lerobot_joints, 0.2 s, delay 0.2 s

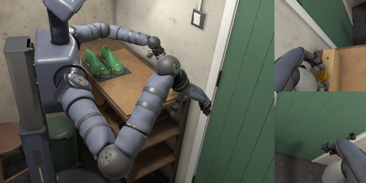R joints 58 76 -19 119 -101 98 -147, 449 -377 321, 0 0 -100, 100 0 0, 96, tips 15 -12 123, 21 106 124, 4 106 125, -13 107 122, -28 104 102. L joints 72 49 -79 89 79 -51 0, 614 198 75, 0 0 -100, -77 64 0, 30, tips 15 -23 124, 24 -68 126, 6 -69 125, -10 -40 66, -21 -40 59. Torso joints 712. Base. Camera 42 -1061 925, 25 78 -57, 96 -27 5
{"right_j1.pos": 57.9, "right_j2.pos": 75.8, "right_j3.pos": -19.4, "right_j4.pos": 119.0, "right_j5.pos": -100.7, "right_j6.pos": 98.2, "right_j7.pos": -146.8, "right_grip.pos": 100, "right_thumb_x.pos": 14.9, "right_thumb_y.pos": -12.1, "right_thumb_z.pos": 123.1, "right_index_x.pos": 21.1, "right_index_y.pos": 105.7, "right_index_z.pos": 124.2, "right_middle_x.pos": 3.9, "right_middle_y.pos": 106.3, "right_middle_z.pos": 125.3, "right_ring_x.pos": -12.5, "right_ring_y.pos": 106.7, "right_ring_z.pos": 121.6, "right_little_x.pos": -28.2, "right_little_y.pos": 104.4, "right_little_z.pos": 102.2, "left_j1.pos": 72.3, "left_j2.pos": 48.6, "left_j3.pos": -78.5, "left_j4.pos": 89.4, "left_j5.pos": 78.7, "left_j6.pos": -51.0, "left_j7.pos": -0.1, "left_grip.pos": 31, "left_thumb_x.pos": 15.4, "left_thumb_y.pos": -23.5, "left_thumb_z.pos": 124.1, "left_index_x.pos": 23.5, "left_index_y.pos": -68.3, "left_index_z.pos": 125.6, "left_middle_x.pos": 6.0, "left_middle_y.pos": -68.5, "left_middle_z.pos": 125.4, "left_ring_x.pos": -10.0, "left_ring_y.pos": -39.9, "left_ring_z.pos": 65.9, "left_little_x.pos": -21.0, "left_little_y.pos": -39.5, "left_little_z.pos": 59.1, "t1.pos": 712.2, "forward.pos": 0.0, "left.pos": 0.0, "turn_left.pos": 0.0}

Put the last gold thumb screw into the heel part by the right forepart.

{"right_j1.pos": 57.9, "right_j2.pos": 75.8, "right_j3.pos": -19.4, "right_j4.pos": 119.0, "right_j5.pos": -100.7, "right_j6.pos": 98.2, "right_j7.pos": -146.8, "right_grip.pos": 100, "right_thumb_x.pos": 14.9, "right_thumb_y.pos": -12.0, "right_thumb_z.pos": 123.1, "right_index_x.pos": 21.1, "right_index_y.pos": 105.6, "right_index_z.pos": 124.2, "right_middle_x.pos": 3.9, "right_middle_y.pos": 106.3, "right_middle_z.pos": 125.3, "right_ring_x.pos": -12.6, "right_ring_y.pos": 106.7, "right_ring_z.pos": 121.6, "right_little_x.pos": -28.2, "right_little_y.pos": 104.3, "right_little_z.pos": 102.2, "left_j1.pos": 72.1, "left_j2.pos": 48.6, "left_j3.pos": -78.5, "left_j4.pos": 89.3, "left_j5.pos": 78.5, "left_j6.pos": -50.8, "left_j7.pos": -0.1, "left_grip.pos": 20, "left_thumb_x.pos": 15.4, "left_thumb_y.pos": -29.4, "left_thumb_z.pos": 124.2, "left_index_x.pos": 23.6, "left_index_y.pos": -60.8, "left_index_z.pos": 125.7, "left_middle_x.pos": 6.0, "left_middle_y.pos": -60.9, "left_middle_z.pos": 125.5, "left_ring_x.pos": -10.0, "left_ring_y.pos": -39.9, "left_ring_z.pos": 65.9, "left_little_x.pos": -20.7, "left_little_y.pos": -39.5, "left_little_z.pos": 59.2, "t1.pos": 712.2, "forward.pos": 0.0, "left.pos": 0.0, "turn_left.pos": 0.0}
